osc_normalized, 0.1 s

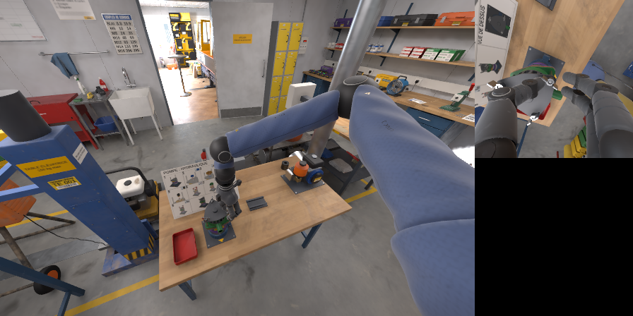R 564 51 213, 0 0 -100, -74 -67 0, 31, tips 0 -28 177, 15 25 178, -15 25 178. Base. Camera 143 -1 884, 77 1 -63, 2 -100 0

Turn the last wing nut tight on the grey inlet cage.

[0.000, 0.000, 0.000, 0.000, 0.000, 0.000, 0.57, 0.000, 0.000, 0.000, 0.000, 0.000, 0.000, 0.000, 0.000, 0.000, 0.000, 0.001, 0.001]
